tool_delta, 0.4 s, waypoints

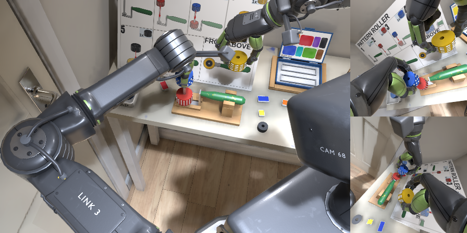R 136 590 532, 0 100 1, -97 0 23, 41, tips 15 17 124, 24 72 125, 6 74 125, -11 43 56, -22 42 51. L 5 632 520, 0 100 0, -4 0 -100, 41, tips 15 -17 124, 24 -72 125, 6 -73 126, -10 -43 56, -22 -41 51. Base. Camera 1567, -3 85 53, 100 3 0

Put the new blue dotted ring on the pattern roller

R500500500500500500485t500513498i499495499m500492498r500500500l501500500 L500500522500500500486t500488498i499505499m500507498r500500500l500500500 B500500500
